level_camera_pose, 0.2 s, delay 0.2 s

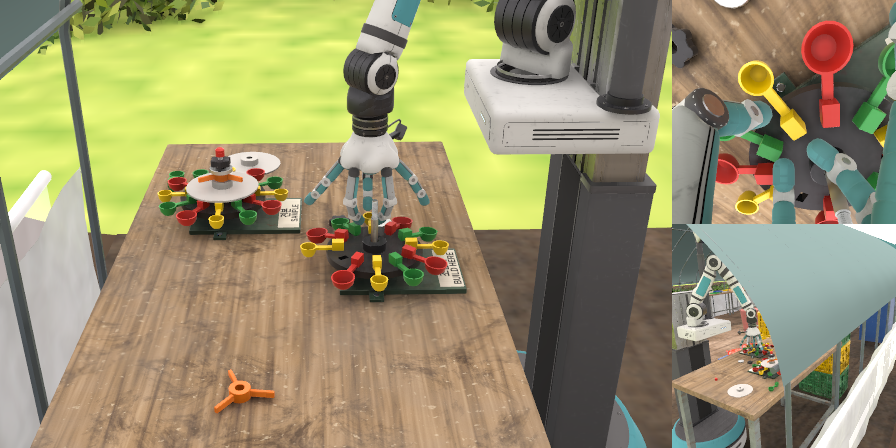R 54 634 1284, 0 100 0, 0 0 -100, 39, tips 0 -28 146, 100 -33 139, 16 22 147, -16 22 147, -104 -34 137. Base. Camera 722, 0 46 89, 100 1 0
R513659571500600500500500400039t500500500i500500500m500500500r500500500l500500500 B500500500

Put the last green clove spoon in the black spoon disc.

R497649582500600500493500400044t500498500i512496491m501503500r499501500l495498496
